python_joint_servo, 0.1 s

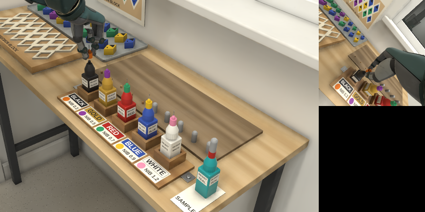R joints -18 42 118 -17 0, 552 177 136, 0 0 -100, 95 31 0, 3, tips 15 34 124, 16 58 125, 7 45 63. Torso joints 757. Camera 206 -633 606, 46 67 -58, 84 -53 6
arm.servo_j([-0.317, 0.740, 2.063, -0.304, -0.003])
arm.gripper.move(0.003)
arm.move_thumb(0.015, 0.034, 0.124)
arm.move_index(0.016, 0.058, 0.125)
arm.move_middle(0.007, 0.045, 0.063)
torso.move(0.757)

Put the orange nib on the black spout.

arm.servo_j([-0.325, 0.746, 2.059, -0.307, -0.004])
arm.gripper.move(0.000)
arm.move_thumb(0.016, 0.043, 0.122)
arm.move_index(0.017, 0.051, 0.123)
